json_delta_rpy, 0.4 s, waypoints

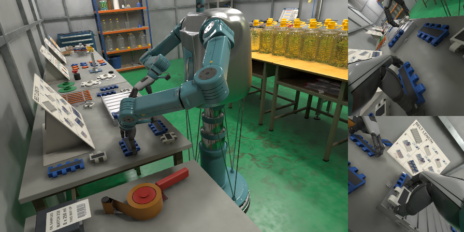R 386 43 924, 14 2 -99, 96 24 14, 55, tips 15 10 125, 21 80 125, 4 81 125. L 459 321 862, 9 0 -100, -25 97 -2, 96, tips 15 26 116, 21 -119 116, 4 -119 117. Base. Camera 390 1154 1365, -13 -89 -43, -98 18 -8

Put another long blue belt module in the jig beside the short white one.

{"right": {"position": {"x": -0.1, "y": -0.1, "z": 0.2}, "grip": 0.42, "thumb": {"thumb_x": -0.2, "thumb_y": 10.0, "thumb_z": -1.1}, "index": {"index_x": -0.1, "index_y": -6.5, "index_z": -0.6}, "middle": {"middle_x": -0.1, "middle_y": -2.9, "middle_z": -0.6}}, "left": {"position": {"x": -0.1, "y": 0.1, "z": -3.4}, "rotation": {"roll": 0.1, "pitch": 0.0, "yaw": 0.0}, "thumb": {"thumb_x": 0.0, "thumb_y": -2.0, "thumb_z": 2.0}, "index": {"index_x": 0.0, "index_y": 2.0, "index_z": 2.0}, "middle": {"middle_x": 0.0, "middle_y": 2.0, "middle_z": 2.0}}, "base": {"forward": 0.2, "left": -0.1, "turn_left": 0.0}}
